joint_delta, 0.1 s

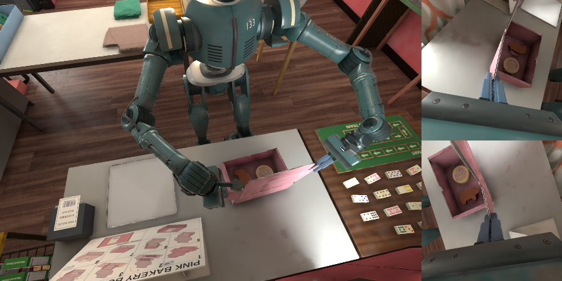R joints 68 30 -53 72 80 -91 -46, 578 -157 191, 5 38 -92, 99 -17 -2, 2. L joints 71 46 -71 75 109 -67 -56, 572 186 176, 13 -63 -77, -98 -21 1, 2. Torso joints 368. Base. Camera 729 -233 831, -48 12 -87, 26 97 -1

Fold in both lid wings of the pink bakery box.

R471534504604460530679498 L505562458634426613702498
